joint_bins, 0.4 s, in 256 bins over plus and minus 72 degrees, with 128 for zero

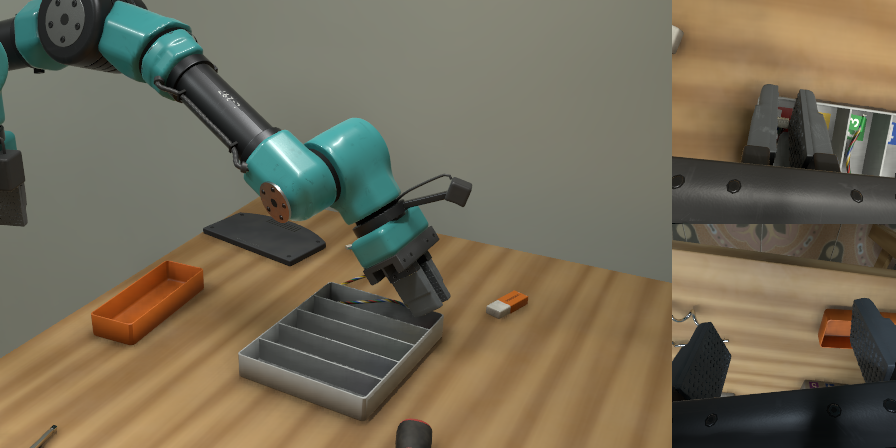R joints -17 17 138 -34 36 47, 425 -194 969, 0 0 -100, 0 100 0, 94. L joints -21 75 51 -35 27 -159, 903 -83 876, 57 -23 -79, -37 -93 0, 13. Camera 918 -955 1352, -13 91 -40, 99 15 2

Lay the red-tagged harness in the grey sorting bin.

128 128 128 128 128 128 255 129 130 128 126 126 130 75
